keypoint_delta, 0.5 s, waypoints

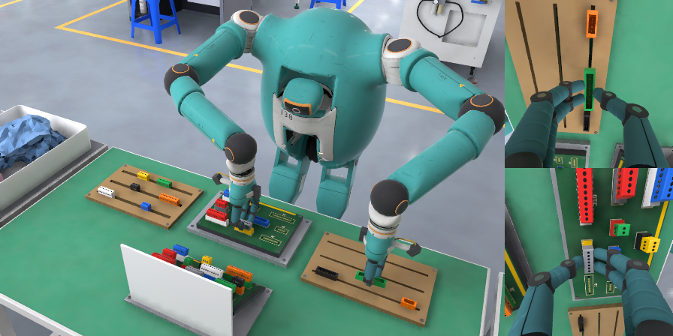R -9 817 900, 3 100 6, 44 -7 90, 12, tips 0 -15 145, 12 14 146, -12 14 147. L 281 814 720, 2 100 3, -45 4 -89, 10, tips 0 14 145, 12 -13 146, -12 -12 147. Base. Camera 880, 1 58 81, 100 -2 0

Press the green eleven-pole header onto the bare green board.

R456474518494501490505499512t500493500i500506500m500507500 L443465569505500510496501493t500485493i500511495m500514494 B500500500
